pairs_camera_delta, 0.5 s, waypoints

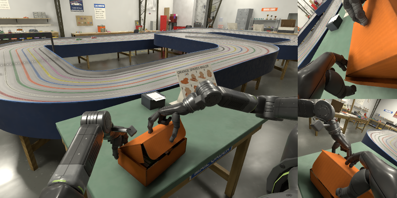R 46 129 659, -31 94 16, -91 -34 24, 68, tips 17 5 125, 24 87 126, 6 87 125, -10 40 64, -22 39 59. L -113 200 696, 0 90 45, -24 43 -87, 48, tips 15 -15 125, 24 -78 125, 6 -78 125, -10 -40 66, -22 -39 60. Base. Camera 534, 1 -91 -42

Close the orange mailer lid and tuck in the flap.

R: position x=-18 y=+15 z=+24 rotation rx=+0.3 ry=+0.0 rz=+0.2 grip=+2 thumb thumb_x=-4 thumb_y=+0 thumb_z=-1 index index_x=+0 index_y=+2 index_z=+0 middle middle_x=+0 middle_y=+2 middle_z=+0 ring ring_x=+0 ring_y=+0 ring_z=+2 little little_x=+0 little_y=+0 little_z=+0 | L: rotation rx=+0.0 ry=+0.5 rz=+0.2 grip=-1 thumb thumb_x=+1 thumb_y=+0 thumb_z=+0 index index_x=+0 index_y=+0 index_z=+1 middle middle_x=+0 middle_y=-1 middle_z=+0 ring ring_x=+0 ring_y=-1 ring_z=-1 little little_x=+1 little_y=+0 little_z=+0 | base forward=-1 left=+0 turn_left=+0.0
